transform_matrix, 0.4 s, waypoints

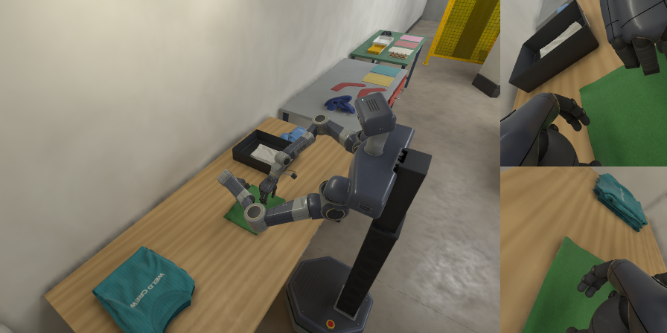R 446 59 885, 0 0 -100, 18 98 0, 49, tips 15 15 124, 24 79 125, 7 79 126, -10 40 66, -21 39 60. L 598 113 882, 0 1 -100, -18 98 1, 49, tips 15 -15 124, 24 -78 125, 6 -79 125, -10 -40 67, -21 -39 59. Base. Camera -59 973 1987, 43 -63 -64, -83 -56 0
right matrix: -0.984 0.177 0.003 0.446 0.177 0.984 -0.005 0.059 -0.003 -0.004 -1.000 0.885; gripper: 0.049; thumb: 0.015 0.015 0.124; index: 0.024 0.079 0.125; middle: 0.007 0.079 0.126; ring: -0.010 0.040 0.066; little: -0.021 0.039 0.060
left matrix: -0.984 -0.181 -0.005 0.598 -0.181 0.984 0.009 0.113 0.003 0.010 -1.000 0.882; gripper: 0.049; thumb: 0.015 -0.015 0.124; index: 0.024 -0.078 0.125; middle: 0.006 -0.079 0.125; ring: -0.010 -0.040 0.067; little: -0.021 -0.039 0.059
base: 0.000 0.000 0.000

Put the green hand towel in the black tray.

right matrix: -1.000 0.005 0.002 0.424 0.005 1.000 -0.003 0.094 -0.002 -0.003 -1.000 0.877; thumb: 0.015 0.014 0.124; index: 0.024 0.078 0.125; middle: 0.006 0.079 0.126; little: -0.021 0.039 0.059
left matrix: -1.000 -0.007 -0.006 0.593 -0.007 1.000 0.007 0.097 0.006 0.007 -1.000 0.876; gripper: 0.050; thumb: 0.015 -0.014 0.124; ring: -0.010 -0.039 0.066
